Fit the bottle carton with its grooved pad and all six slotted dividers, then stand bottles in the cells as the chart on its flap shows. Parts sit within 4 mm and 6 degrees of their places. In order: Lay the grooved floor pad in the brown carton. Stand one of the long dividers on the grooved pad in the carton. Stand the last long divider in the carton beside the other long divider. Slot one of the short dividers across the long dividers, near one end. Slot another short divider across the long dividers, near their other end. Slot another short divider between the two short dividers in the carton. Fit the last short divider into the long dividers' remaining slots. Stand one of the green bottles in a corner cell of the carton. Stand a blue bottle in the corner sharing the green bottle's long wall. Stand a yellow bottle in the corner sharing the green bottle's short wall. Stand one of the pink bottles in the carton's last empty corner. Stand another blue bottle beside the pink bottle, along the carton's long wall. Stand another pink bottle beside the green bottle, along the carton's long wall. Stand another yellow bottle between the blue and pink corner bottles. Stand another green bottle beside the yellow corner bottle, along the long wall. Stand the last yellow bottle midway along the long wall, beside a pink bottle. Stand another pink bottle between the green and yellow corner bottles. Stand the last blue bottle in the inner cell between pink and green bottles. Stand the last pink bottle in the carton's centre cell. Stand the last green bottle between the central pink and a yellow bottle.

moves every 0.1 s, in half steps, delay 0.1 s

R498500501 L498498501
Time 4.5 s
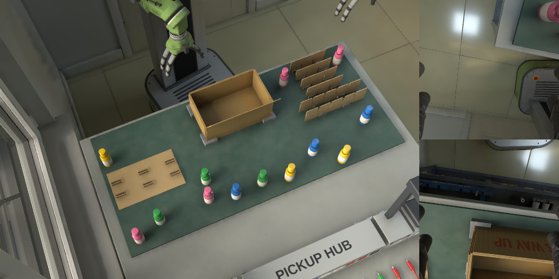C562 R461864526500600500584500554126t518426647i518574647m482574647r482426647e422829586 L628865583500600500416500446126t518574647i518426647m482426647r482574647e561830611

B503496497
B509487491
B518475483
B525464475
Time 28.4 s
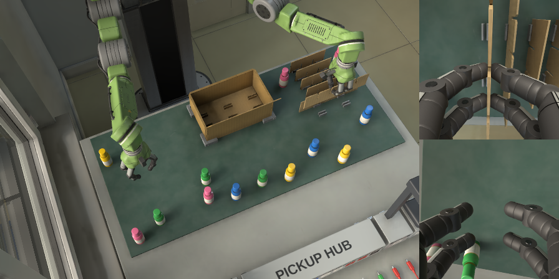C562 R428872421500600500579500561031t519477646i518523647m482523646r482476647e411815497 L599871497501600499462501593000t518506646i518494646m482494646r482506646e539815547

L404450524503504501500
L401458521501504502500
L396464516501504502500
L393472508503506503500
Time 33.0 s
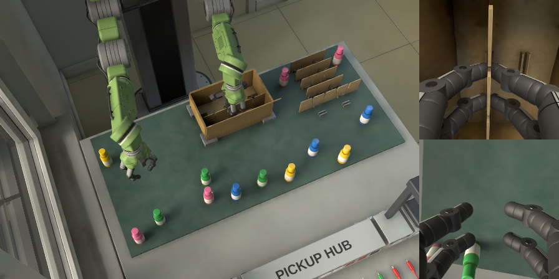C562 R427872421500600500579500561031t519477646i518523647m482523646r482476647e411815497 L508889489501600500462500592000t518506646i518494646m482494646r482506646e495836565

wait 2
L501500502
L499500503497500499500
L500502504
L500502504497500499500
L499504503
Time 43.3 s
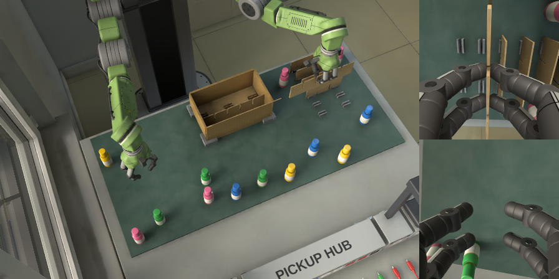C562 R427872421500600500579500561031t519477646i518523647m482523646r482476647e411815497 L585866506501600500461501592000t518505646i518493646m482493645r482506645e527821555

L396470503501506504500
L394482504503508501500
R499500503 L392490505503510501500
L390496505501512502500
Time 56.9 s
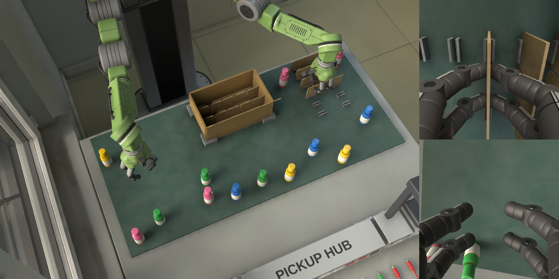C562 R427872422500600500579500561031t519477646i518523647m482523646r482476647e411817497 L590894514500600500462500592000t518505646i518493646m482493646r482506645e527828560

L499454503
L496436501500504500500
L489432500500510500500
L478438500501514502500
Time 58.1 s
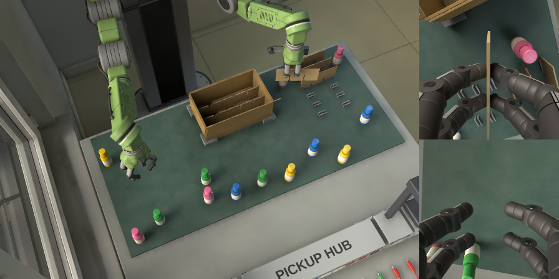C562 R427872422500600500579500561031t519477646i518523647m482523646r482476647e411817497 L557863510501600499508501600000t518505646i518493646m482493646r482506646e509824566

L397476490503536501500
L396478488503536501500
L396484488501534502500
L397490485501532502500
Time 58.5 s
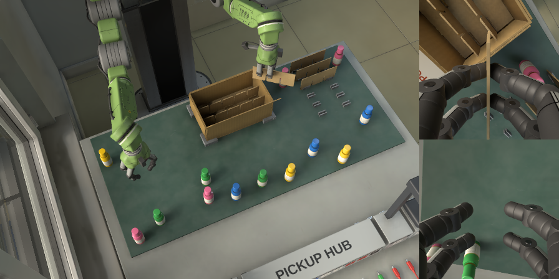C562 R427872422500600500579500561031t519477646i518523647m482523646r482476647e411817497 L535858507502600500534499594000t518505646i518493646m482494646r482506646e500821570

L396494484501530502500
L397498481501528502500
L398504476499526503500
L400510476499524503500
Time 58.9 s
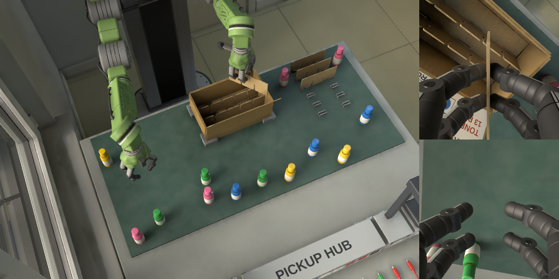C562 R427872422500600500579500561031t519477646i518523647m482523646r482476647e411817497 L512857502502600500553499585000t518505646i518493646m482494646r482506646e495820573

L402512475501522502500
L405512473501520502500
L417512475499516503500
L432512482499514503500
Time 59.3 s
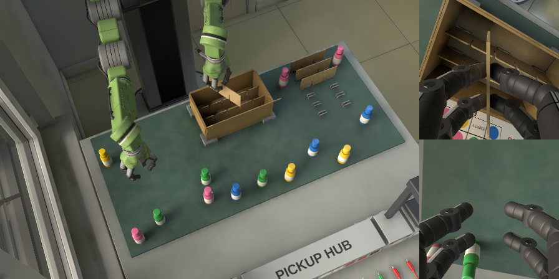C562 R427872421500600500579500561031t519477646i518523647m482523646r482476647e411817497 L491859495501600500566499575000t518505646i518493646m482494646r482506646e492822569

L452508489498510501500
L472502494
L488500498499502503500
hold
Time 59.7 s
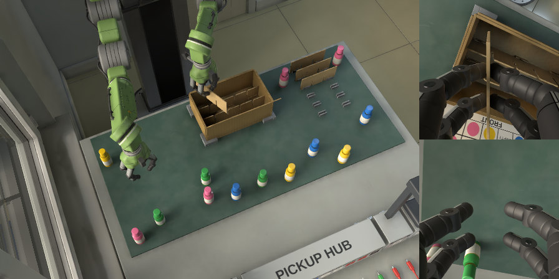C562 R427872421500600500579500561031t519477646i518523647m482523646r482476647e411817497 L482861492501600500570500571000t518505646i518493646m482494646r482506646e489824565

hold
hold
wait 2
L501500504
hold
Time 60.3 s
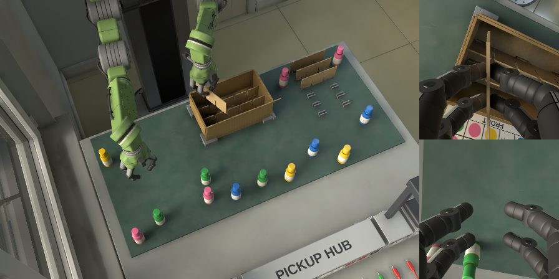C562 R427872421500600500579500561031t519477646i518523647m482523646r482476647e411817497 L482861492500600500571500571000t518505646i518493646m482494646r482506646e489824565

hold
hold
L501512504500502500500
L502528506500504500500e501512508
L501532504498506501500t500478488e501510508
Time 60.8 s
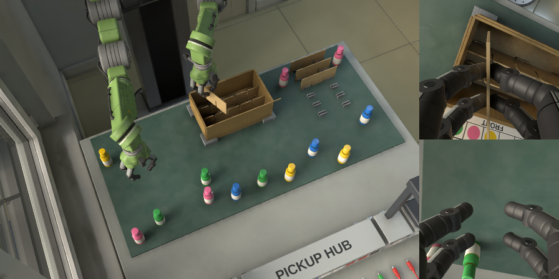C562 R427872421500600500579500561031t519477646i518523647m482523646r482476647e411817497 L482863493500600500572500570000t518505646i518493646m482494646r482506646e489825565

L501530504498508501500
L502522506500518500500
L505516507500528500500
L507514508500536500500
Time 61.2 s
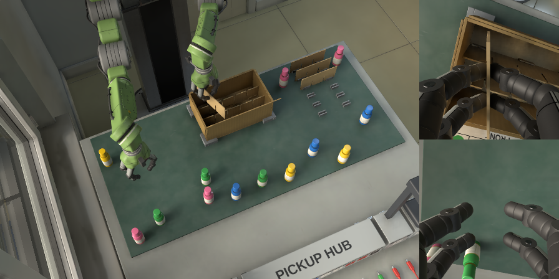C562 R427872421500600500579500561031t519477646i518523647m482523646r482476647e411817497 L483869493500600500579500562000t518505646i518493646m482494646r482506646e490827567

L509514507500536500500
L509512505500530500500
L506514504500524500500
L503522503500514500500
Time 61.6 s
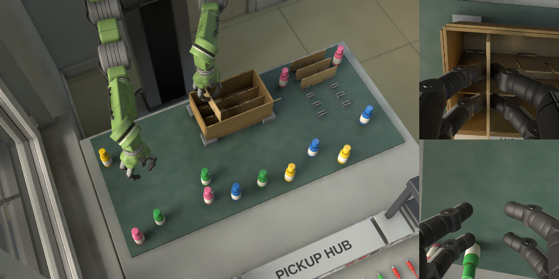C562 R427872421500600500579500561031t519477646i518523647m482523646r482476647e411817497 L484873494500600500591500541000t518505646i518493646m482494646r482506646e490828569

L501530504
L499536503
L499538503498500501500
L499540503
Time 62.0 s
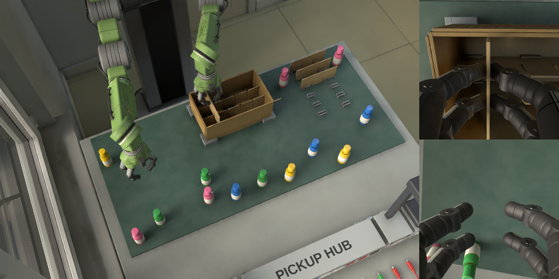C562 R427872421500600500579500561031t519477646i518523647m482523646r482476647e411817497 L485880494500600500593500537000t518505646i518493646m482494646r482506646e490830570

L501540502
L501538504
L502548506501500502500t500477486m500532479
L502556506
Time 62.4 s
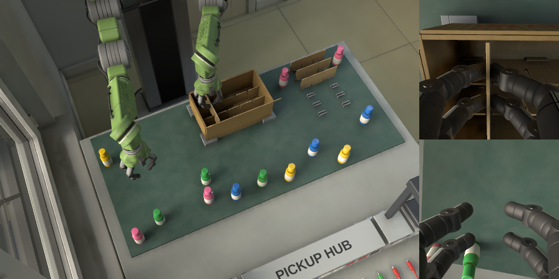C562 R427872422500600499579500561031t519477646i518523647m482523646r482476647e411817497 L484884494499600498593502537000t519505646i518493645m482494645r482506645e490833571

L502562506
L502562506
R503506490 L503502490500500500500i500530482
L499456487496500501500
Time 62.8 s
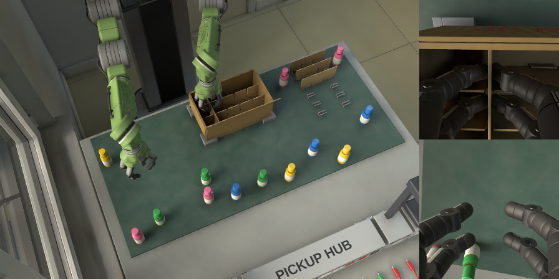C562 R427873422500600500579500561031t519477646i518523647m482523646r482476647e411817497 L485891494499600499593501537000t519506646i518494644m482495645r482507645e490835571

hold
hold
hold
L502498499
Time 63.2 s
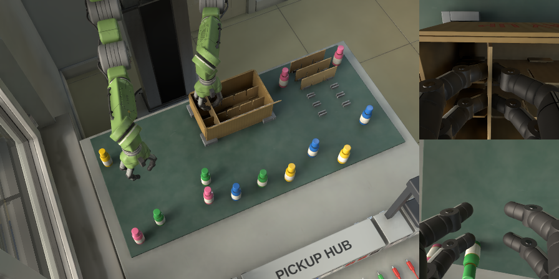C562 R427872422500600500579500561031t519477646i518523647m482523646r482476647e411817497 L484885493498600497593503537000t519506646i518494644m482494645r482507646e490834571

hold
hold
R501500502
hold
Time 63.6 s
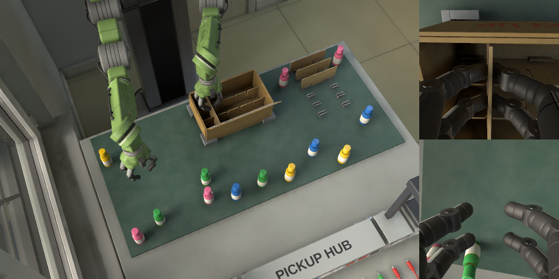C562 R427872421500600500579500561031t519477646i518523647m482523646r482476647e411817497 L484886492498600497593503537000t519506646i518494644m482494645r482507646e490833570

hold
Lm500532479r500468479
hold
hold
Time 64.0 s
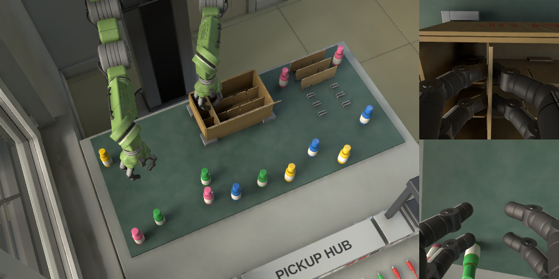C562 R427872422500600500579500561031t519477646i518523647m482523646r482476647e411817497 L484885492498600497593503537000t519506646i518494644m482494645r482507646e490833571

hold
hold
hold
hold
